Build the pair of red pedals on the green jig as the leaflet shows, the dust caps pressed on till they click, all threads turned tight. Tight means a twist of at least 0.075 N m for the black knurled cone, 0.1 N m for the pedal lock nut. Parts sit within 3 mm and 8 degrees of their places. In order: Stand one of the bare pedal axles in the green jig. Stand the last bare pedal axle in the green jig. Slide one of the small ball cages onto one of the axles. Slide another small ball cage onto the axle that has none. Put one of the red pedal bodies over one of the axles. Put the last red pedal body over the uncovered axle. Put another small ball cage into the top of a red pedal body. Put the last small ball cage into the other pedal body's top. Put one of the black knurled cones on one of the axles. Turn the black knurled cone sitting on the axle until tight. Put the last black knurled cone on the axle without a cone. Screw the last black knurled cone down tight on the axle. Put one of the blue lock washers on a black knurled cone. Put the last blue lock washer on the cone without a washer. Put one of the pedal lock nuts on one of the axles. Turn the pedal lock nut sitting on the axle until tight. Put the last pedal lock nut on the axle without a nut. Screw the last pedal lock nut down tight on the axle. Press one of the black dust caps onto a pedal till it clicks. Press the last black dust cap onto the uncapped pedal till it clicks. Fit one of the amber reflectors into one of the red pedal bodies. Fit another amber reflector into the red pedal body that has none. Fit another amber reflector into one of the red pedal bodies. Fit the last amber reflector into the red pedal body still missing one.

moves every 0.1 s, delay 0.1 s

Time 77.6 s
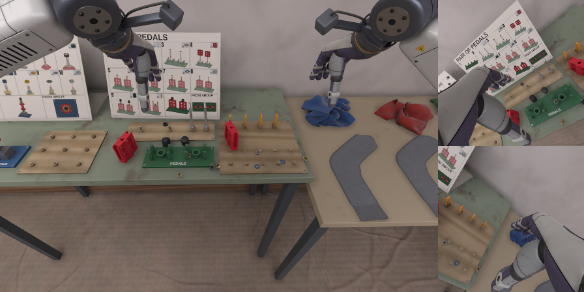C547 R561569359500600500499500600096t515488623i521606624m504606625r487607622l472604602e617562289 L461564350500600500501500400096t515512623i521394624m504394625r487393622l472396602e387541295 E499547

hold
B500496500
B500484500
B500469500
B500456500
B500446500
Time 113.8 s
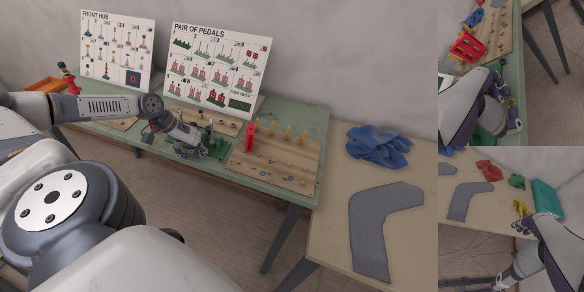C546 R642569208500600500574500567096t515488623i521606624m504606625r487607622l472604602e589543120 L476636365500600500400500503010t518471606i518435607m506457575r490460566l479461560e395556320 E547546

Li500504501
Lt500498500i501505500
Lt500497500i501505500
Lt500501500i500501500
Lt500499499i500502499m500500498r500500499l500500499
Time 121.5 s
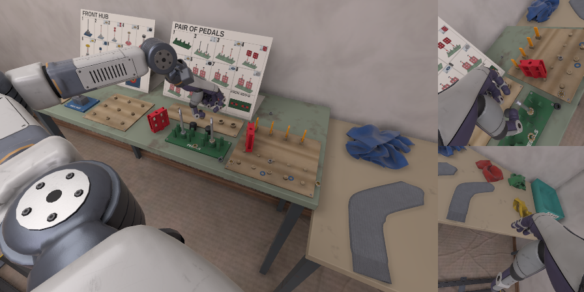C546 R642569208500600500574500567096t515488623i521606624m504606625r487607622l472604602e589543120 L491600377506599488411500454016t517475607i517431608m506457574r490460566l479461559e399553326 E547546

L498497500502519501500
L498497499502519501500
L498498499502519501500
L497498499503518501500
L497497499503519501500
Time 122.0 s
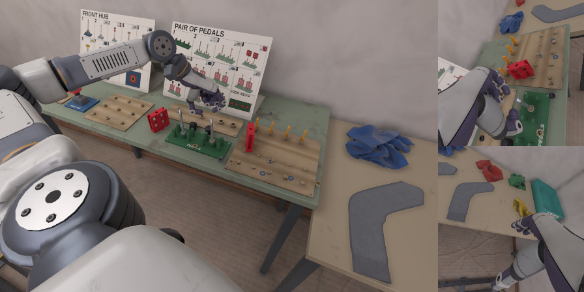C546 R642569208500600500574500567096t515488623i521606624m504606625r487607622l472604602e589543120 L490598377501600491401500483016t517475607i517431608m506457574r490460566l479461559e401553329 E547546

L497497499502519500500
L497497499502519500500
L498497499502518500500
L498497499502518500500
L497497499502519500500
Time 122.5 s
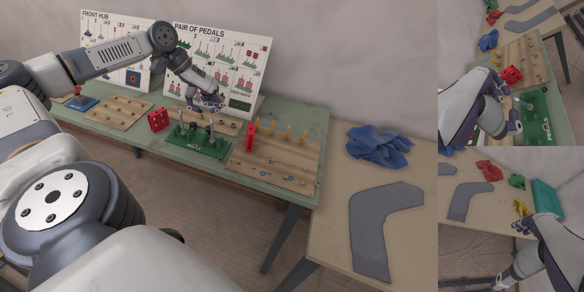C546 R642569208500600500574500567096t515488623i521606624m504606625r487607622l472604602e589543120 L488596376499600496402500521016t517475607i517431608m506457574r490460566l479461559e405553332 E547546

L497497499502519499500
L497497499502518499500
L497498499502518499500
L497498499503519499500
L497497499502519499500
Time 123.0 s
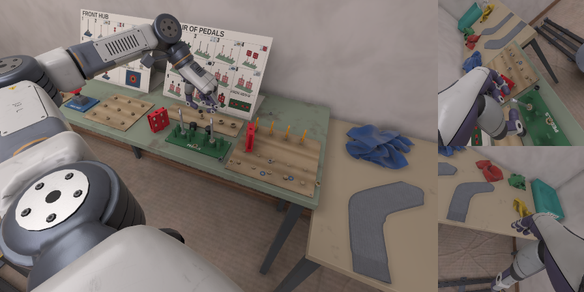C546 R642569208500600500574500567096t515488623i521606624m504606625r487607622l472604602e589543120 L487595376500600500413500550016t517475607i517431608m506457574r490460566l479461559e409552336 E547546

L497497499502519499500
L497497499502518499500
L497497500502518499500
L497498499501518499500
L497499499501518498500
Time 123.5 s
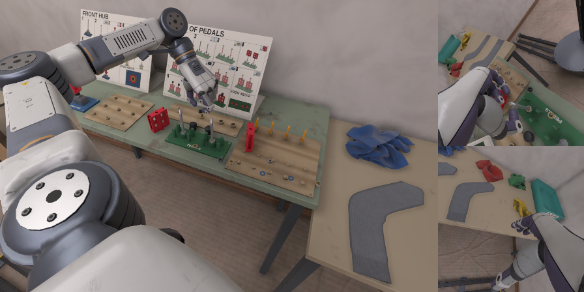C546 R642569208500600500574500567096t515488623i521606624m504606625r487607622l472604602e589543120 L485594375503600503435500576016t517475607i517431608m506457574r490460566l479461559e413552340 E547546

L497500499501519498500
L497501500501519498500e508497506
Re500500500 L497502500501519498500
Re500502501 L496504500501518498500e508497505
L496506499501518499500e507497505
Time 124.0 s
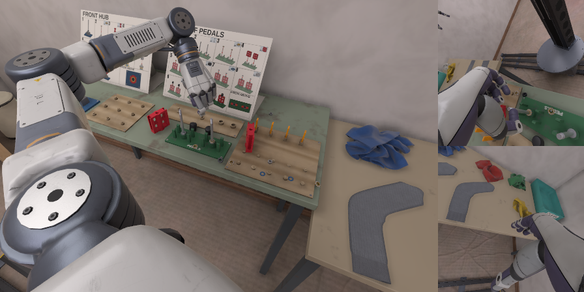C546 R642569208500600500574500567096t515488623i521606624m504606625r487607622l472604602e589543119 L483595375509600503468500595016t517475607i517431608m506457574r490460566l479461559e418551343 E547546

L497506499501518498500
L497511499501518498500
L497513500500519498500
L497515500500519498500
L497518500500519498500
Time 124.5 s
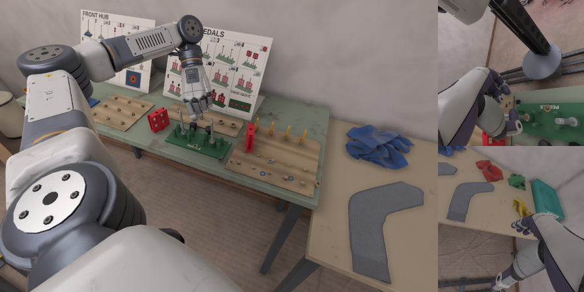C546 R642570208500600500574500567096t515488623i521606624m504606625r487607622l472604602e589543119 L482600375513599500499500600016t517475607i517431608m506457574r490460566l479461559e421551345 E547546

L497521500500518498500
L497525500500518497500
L497527500499518497500
L497527500499519498500
L497528500500519498500
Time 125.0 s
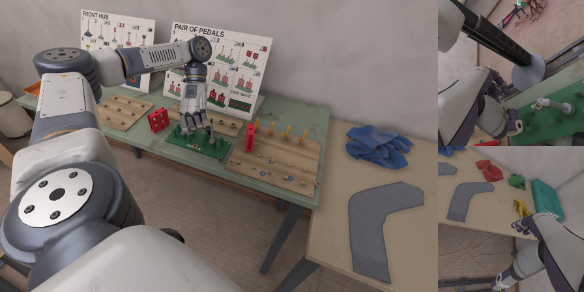C546 R642569208500600500574500567096t515488623i521606624m504606625r487607622l472604602e589543119 L480615374517598493536500593016t517475607i517431608m506457574r490460566l479461559e426553347 E547546

L497527500500518498500
L497524500499516498500e509502505
L498514500499509499500e506499503
L500504500500503500500
hold
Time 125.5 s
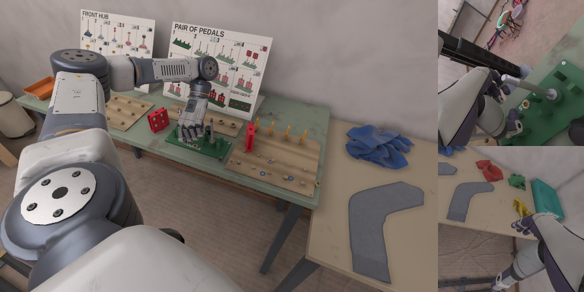C546 R642569208500600500574500567096t515488623i521606624m504606625r487607622l472604602e589543119 L479623374518598489552500585016t517475607i517431608m506457574r490460566l479461559e429554349 E547546

hold
L500510500
L499519500
L499522500
L500519500
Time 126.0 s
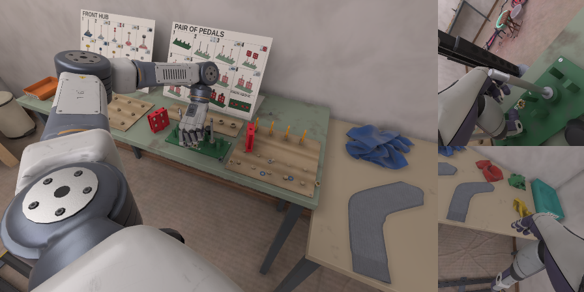C546 R642569208500600500574500567096t515488623i521606624m504606625r487607622l472604602e589543119 L479630374517598489552500585016t517475607i517431608m506457574r490460566l479461559e430556349 E547546

L500514500
L500509500
L500505500
hold
Lt500501500
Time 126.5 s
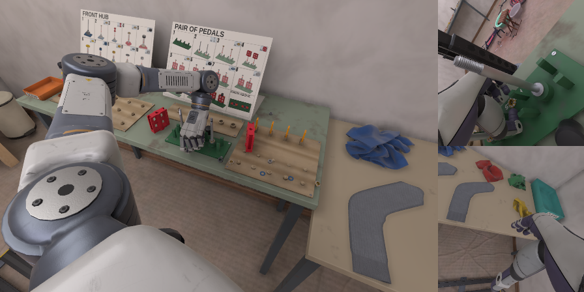C546 R642569208500600500574500567096t515488623i521606624m504606625r487607622l472604602e589543120 L479633374517598489552500585016t517475606i517431608m506457574r490460566l479461559e432557350 E547546

Lt501495500i501506500
hold
hold
Li500503499
Li500501499
Lt500498500
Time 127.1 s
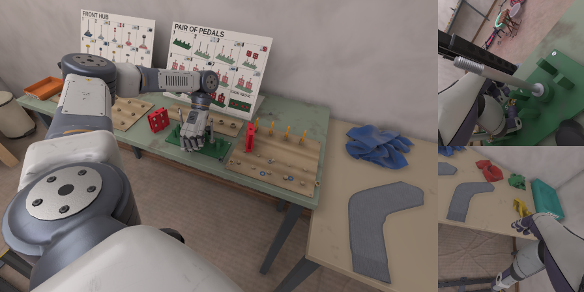C546 R642569208500600500574500567096t515488623i521606624m504606625r487607622l472604602e589543120 L479633374517598489552500585008t517470606i518436608m506457574r490460566l479461559e432557350 E547546

Lt500497500
Lt500496500
hold
Lt500502500
Lt500500499i500504498m500500499r500500499l500500499
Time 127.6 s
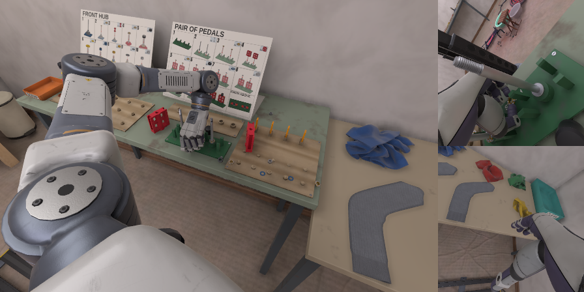C546 R642569208500600500574500567096t515488623i521606624m504606625r487607622l472604602e589543120 L479633374517598489552500585006t517468606i518436608m506457574r490460566l479461559e432557350 E547546

Lt501499499i501505498m500500497r500500497l501500497
hold
Lm500500497r500500497
Lt500498499m500500497r500500497l501500497
Lm500500497
Lm500500497r500500497
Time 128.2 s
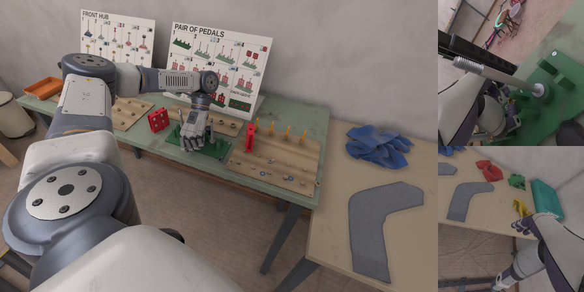C546 R642569208500600500574500567096t515488623i521606624m504606625r487607622l472604602e589543120 L479634374517598489552500585005t518467605i518436608m507457569r490460561l479461555e431557350 E547546

Lm500500497r500499497l500499498
L500499501
Lm500499498
L501499501r499499499l500499499
L501499501m500499499
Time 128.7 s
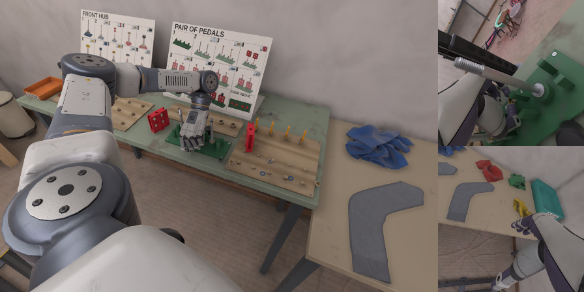C546 R642569208500600500574500567096t515488623i521606624m504606625r487607622l472604602e589543120 L479633374517598489552500585006t518467605i518436608m507456565r490459558l479460553e431557350 E547546

hold
L500498501r500499499
L500496501t500499500
L500494500t500498500
L500492500t500497499i500504499
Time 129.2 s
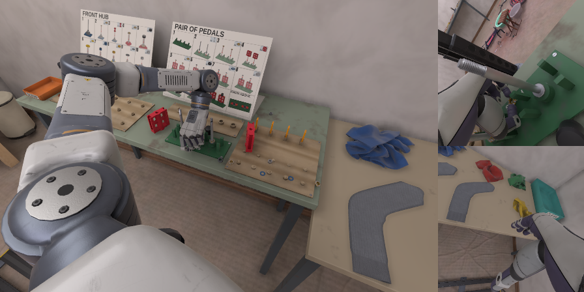C546 R642569208500600500574500567096t515488623i521606624m504606625r487607622l472604602e589543119 L479632374517598489552500585006t518468606i518438607m507456565r490458557l479459552e431557350 E547546

L500493500t500496499
hold
hold
hold
L500493501500499500500
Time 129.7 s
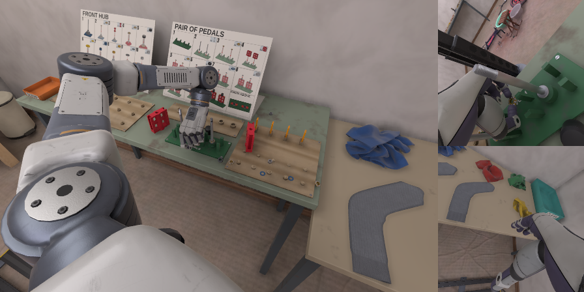C546 R642569208500600500574500567096t515488623i521606624m504606625r487607622l472604602e589543119 L479630374517598489552500585006t517468607i518438608m507456565r490458557l479459552e430556349 E547546

L498483502500498500500
L495471506500496500500
L491462510500493500500
L490456513500491500500
Re500501500 L489455513500491500500e493489497
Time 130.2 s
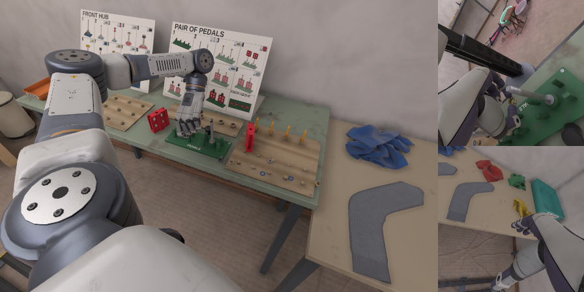C546 R642569208500600500574500567096t515488623i521606624m504606625r487607622l472604602e589543120 L476614378519598491544500590006t517468607i518438608m507456565r490458557l479459552e427553348 E547546

Re500501500 L491462511500493500500e497483498
L493469509500494500500e500477498
L494473508500494501500e502475499
L491480511500492501500e501480498
L488491515500490500500
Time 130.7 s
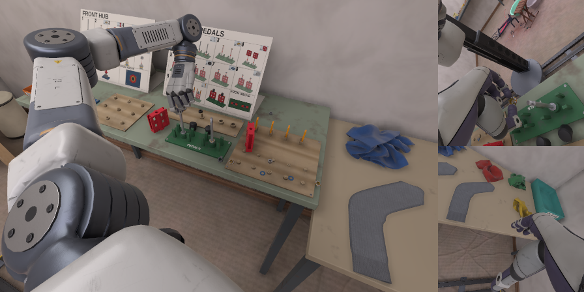C546 R642569208500600500574500567096t515488623i521606624m504606625r487607622l472604602e589543120 L472597384519598493531500595006t517468607i518438608m507456565r490458557l479459552e426543347 E547546

L489499513500492500500
L495501507500496500500
hold
hold
hold
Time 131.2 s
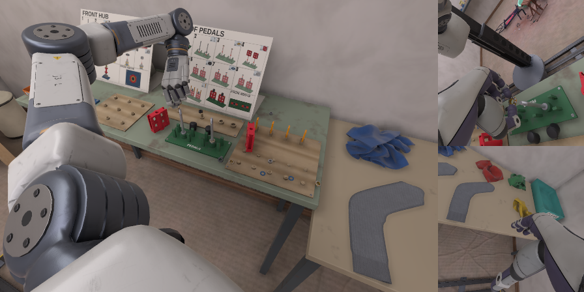C546 R642569208500600500574500567096t515488623i521606624m504606625r487607622l472604602e589543120 L469597387520598495524500597006t517468607i518438608m507456565r490458557l479459552e426543347 E547546

hold
L500509500
L500517500
L499516500t501495498
L500510500
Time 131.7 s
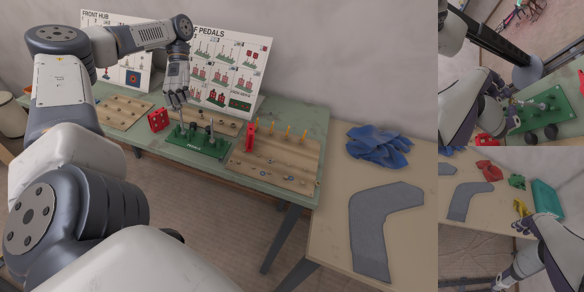C546 R642569208500600500574500567096t515488623i521606624m504606625r487607622l472604602e589543119 L469603387520598495524500597006t517467607i518438608m507456565r490458557l479459552e426544347 E547546

L500506500
L500505500
hold
L500501500
hold
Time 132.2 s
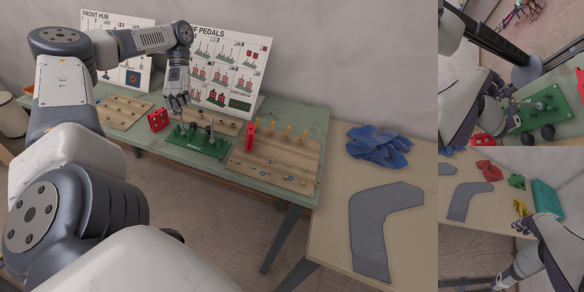C546 R642569208500600500574500567096t515488623i521606624m504606625r487607622l472604602e590543120 L469604387520598495524500597006t518467607i518438608m507456565r490458557l479459552e427544347 E547546

hold
L501506500502500508500
L501513500504500515500
L502516500504500518500
L502517499504500519500
L502517499505500519500
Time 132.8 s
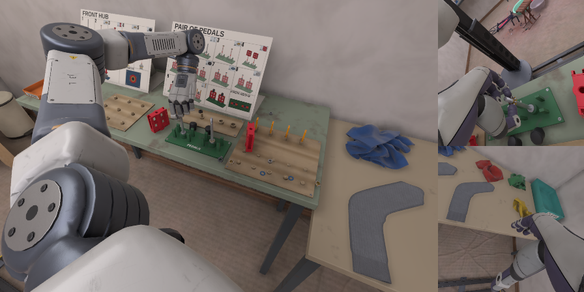C546 R642569208500600500574500567096t515488623i521606624m504606625r487607622l472604602e589543120 L469612387492600502524500597006t518467607i518438608m507456565r490458557l479459552e433543350 E547546

L502518499505500518500
L501521500503500514500e517507506
L501525500502500510500e515512506
R500500500 L500524500501500505500e510511504
L500519500501500502500t500497498i500503499
